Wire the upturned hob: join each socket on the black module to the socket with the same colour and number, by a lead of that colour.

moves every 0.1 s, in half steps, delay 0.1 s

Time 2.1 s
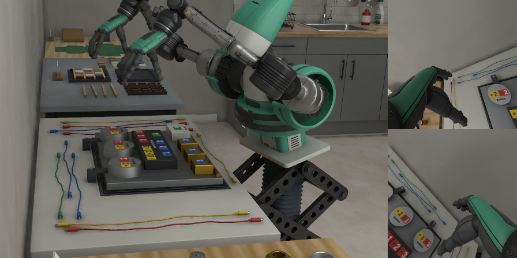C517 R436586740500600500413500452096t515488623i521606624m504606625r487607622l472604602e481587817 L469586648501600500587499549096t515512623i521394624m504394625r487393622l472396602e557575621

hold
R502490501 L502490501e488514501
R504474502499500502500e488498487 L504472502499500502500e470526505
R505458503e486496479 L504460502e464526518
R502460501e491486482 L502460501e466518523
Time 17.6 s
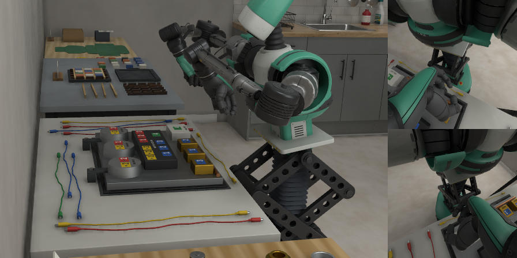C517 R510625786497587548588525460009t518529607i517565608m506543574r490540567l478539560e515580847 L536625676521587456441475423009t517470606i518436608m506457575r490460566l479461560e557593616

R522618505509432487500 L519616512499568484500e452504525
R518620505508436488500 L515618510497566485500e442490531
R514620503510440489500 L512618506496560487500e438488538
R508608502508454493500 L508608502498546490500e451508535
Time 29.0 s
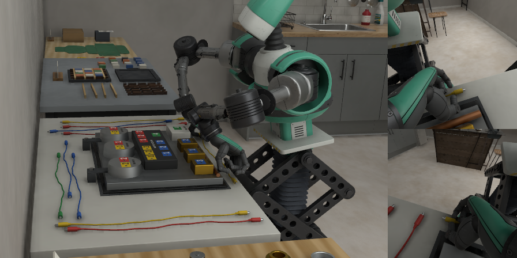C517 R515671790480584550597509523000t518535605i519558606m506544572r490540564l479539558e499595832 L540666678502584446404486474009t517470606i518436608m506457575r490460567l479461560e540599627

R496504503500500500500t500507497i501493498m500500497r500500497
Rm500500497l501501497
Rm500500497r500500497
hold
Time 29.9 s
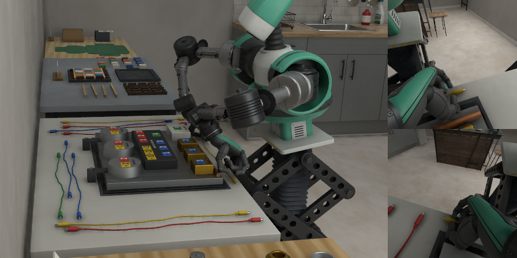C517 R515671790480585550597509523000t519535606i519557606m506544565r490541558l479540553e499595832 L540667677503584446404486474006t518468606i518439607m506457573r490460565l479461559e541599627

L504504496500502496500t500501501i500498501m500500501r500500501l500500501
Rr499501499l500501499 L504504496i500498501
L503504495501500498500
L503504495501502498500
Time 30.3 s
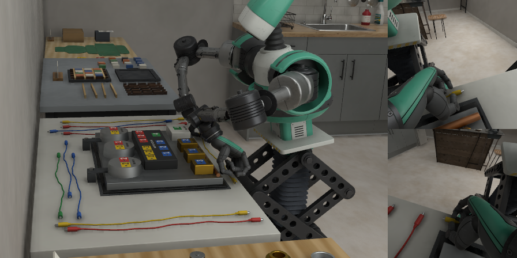C517 R515671790480585550597509523001t519535606i519557606m506545563r490542556l478541551e499595832 L541668676504584446404488475006t518468606i518438608m506457574r490460566l479461559e542599626

L502506496
L501508498501500498500
L500510500
L500510500
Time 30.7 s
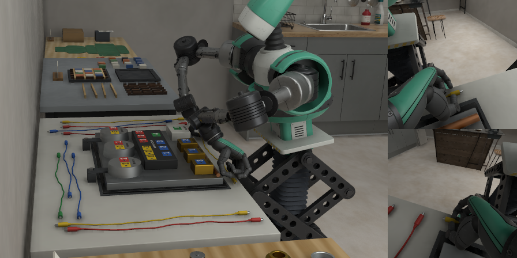C517 R515671790480585550597509523001t519535606i519557606m506545563r490542556l478542551e499595832 L542669675504584447404490476007t518469607i518437608m506457574r490460566l479461560e542600626

L499510502
L499510502
L500510500
R500500500 L500500500
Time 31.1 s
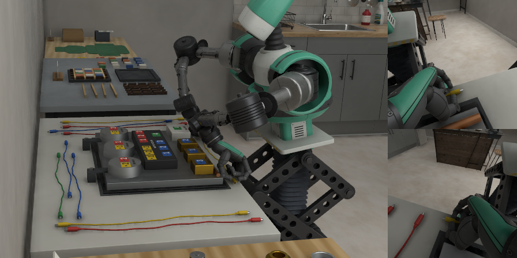C517 R515671790480585550597509523001t519535606i519557606m506545563r490542556l478542551e499595832 L542671675505584447404490476007t518469607i518438607m506457574r490460566l479461560e542601626

Li499499501
hold
Rt501508497i501492496r500501500
hold
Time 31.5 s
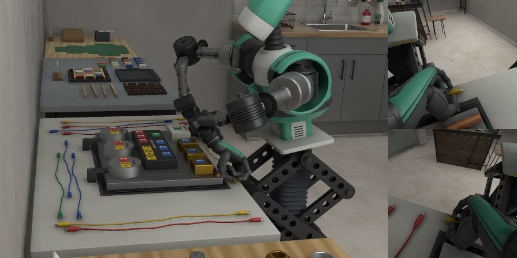C517 R515671790480585550597509523001t518535606i519557607m506545563r490542556l478542551e499595832 L542671675505585447404490476007t518469607i518437608m506457574r490460566l479461560e542601626

hold
hold
hold
L498502499t499497500i500503500
Lt500495500i501505500
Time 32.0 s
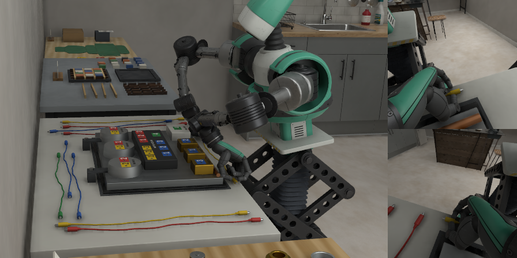C517 R515671790480584550597509523000t519536606i519557607m506545563r490543556l478542551e499595832 L542671675505585447404490476007t518468607i518437608m506457574r490460566l479461560e542601626

L498504499
Lt500497500i500505500
L500502500t500503499i499500500
Lt500500498i500502499r500500499l500500499
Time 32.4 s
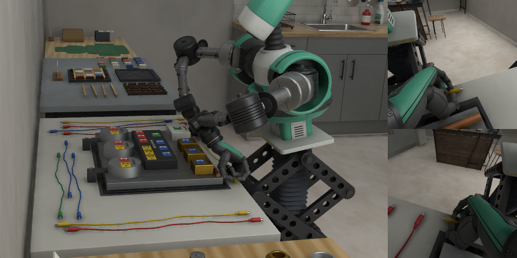C517 R515671790480584550597509523000t519535606i519557607m506545563r490543556l478542551e499595832 L542671675504585447404490476001t518465607i518442608m506457574r490460566l479461560e542601626

Lt500496497i501504498m500500497r500500497l500500497
Lt500493496i501507496l501500497
Li501506497m500500497r500500497
Lt500494497i501507497m500500497r500500497l501499498
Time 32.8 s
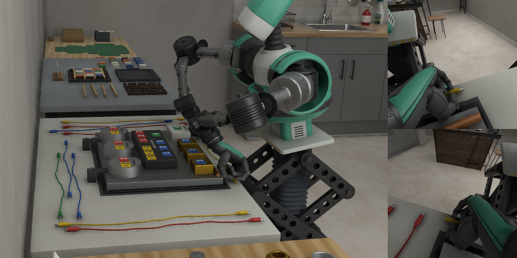C517 R515671790480584550597509523000t519536606i519557607m506545563r490543556l478542551e499595832 L542671675504585447404490476000t518465605i519443607m506457571r490460563l479461557e542601626

Lt500495498i501505498m500500497l501500498
Lm500500497r500500497l500500498
Li501506498m500500497r500500497l500500498
R498498499 L500498500t500493497i501507497m500500497l500500498
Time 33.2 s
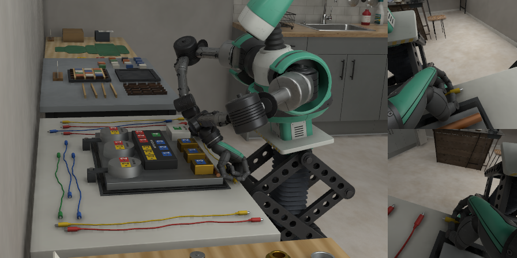C517 R515671790480584550597509523000t519536606i519557607m506545563r490543556l478542551e499595832 L542671675505585447404490476000t518465605i519443607m507457567r490460560l479460554e542601626

R498484499 L500486500m500500497r500499497l500499498
R498462499498500499500t500506498i501493496 L500468500502498501500m500500497l500499498
R497428496495502497500t500503499i500495497 L498440499506496501500t500496499i501505498m500499498
R494398490488504496500t500502499i500496497 L496414498513492502500i501504498r500499499l500499499
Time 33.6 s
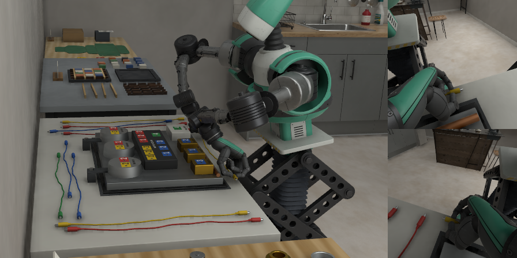C517 R514663790481586548597509522000t518535607i519557607m506545563r490543556l478542551e501592834 L541665675505586449404490474000t518465606i519443608m507456564r490459557l478459552e544598624

R487382482477506493500t500503499i501496497m500500501l500500501e534454535 L492394494522488505500r499498499
R476376472469508491500t500504498i501495497 L485384490530482506500t501495498i501505497m500499500
R464380460462510490500t501506498i501494497 L476384486534480508500t501494497i501506496e576452460
R453388447460512491500t501506497m500500499 L467386481536478509500t501493497i501507496m500499499
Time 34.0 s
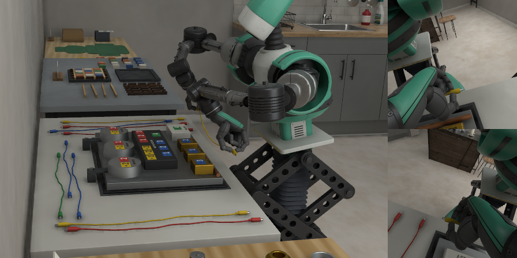C517 R510638783489595530599507515001t518535607i519557607m506545564r490543556l478542551e508583841 L538642674505594468408491461001t518465606i519444608m507455563r490458556l478458551e557589616

R442400433459512493500t501507497i502493496 L455392475537478512500
R434414422459512493500t501508497i502492495l500500499e481474475 L442400468536478514500t501491496i502508495r500499499
R427430414458512494500e472478466 L430412462535478515500
R424444407457512496500e469484460 L417426456534476517500i502509495
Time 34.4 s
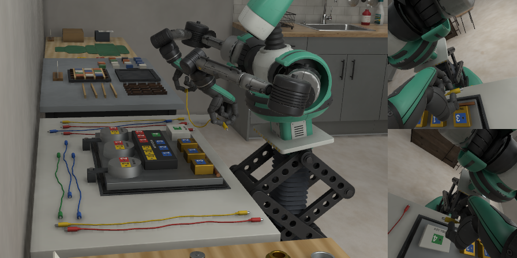C517 R497620766495600501600505504000t519536607i520557607m506545562r490543556l478542551e505578837 L526620669498600494417495445001t518465606i519443608m507455563r490457556l478458551e568584613

R419462403457514496500e467494454 L408446451533476519500
R415472398456514498500e465498449 L399458447532476521500
R415486398457514501500e465508449 L397476446529478522500
R417496399457514501500e467518450 L401490448527478523500
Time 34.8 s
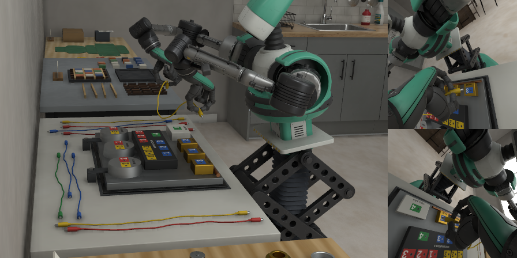C517 R480614744497596471600501493000t519536607i520557607m506545562r490543556l478542551e498577826 L505611659483597516428499430001t518465606i520444608m507455563r490457556l478458551e568584613

R417508398456514502500e468524448 L414504454519484516500
R417518398457516505500e472530450 L429512464509492509500
R420534401457516505500e473540451 L453522478
R423546405457516505500 L472520488
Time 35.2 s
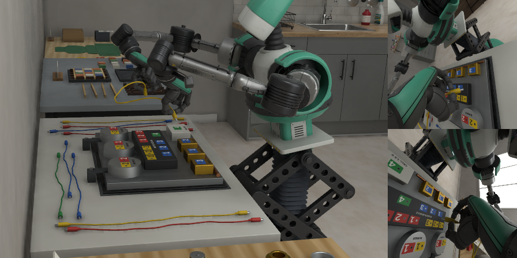C517 R463617722491583444598498483000t519536607i520557607m506545562r490543556l478542551e491584815 L490614651475594523434501425001t518465606i520444608m507455563r490457556l478458551e561585615

R432562409458516508500e481574457 L489512495t501493497i501508496
R441576416460516509500e489590461 Lt500495498i500505497
R455584434470514507500e495586462 Lt501496498m500500501
R469580451482510504500 L500500500r500500501
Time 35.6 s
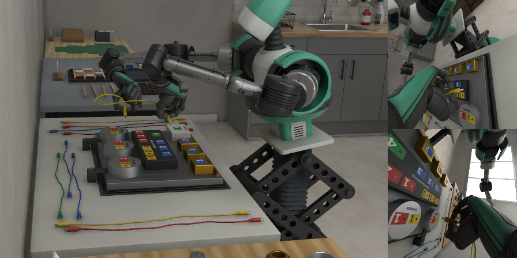C517 R450631704482565426596496473000t519536607i520557607m506545562r490543556l478542551e488600805 L488615650475594523434500425001t518465606i519444608m507455563r490457556l478458551e561586615

R484564469 L500500500m500501501
R493544483496502503500 Lt500496498m500501501
R497520492t501506497
R501508498t500503498i500495497
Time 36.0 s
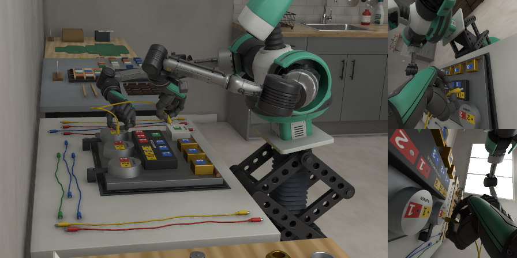C517 R448641699480561424596496472000t519536607i520557607m506545562r490543556l478542551e489606801 L488615650475594523434500425001t519465606i519444608m507456564r490457557l478458551e560586615

Rt500503499i500496498m500500501l501500501
hold
Rr500500501
Rm500500501
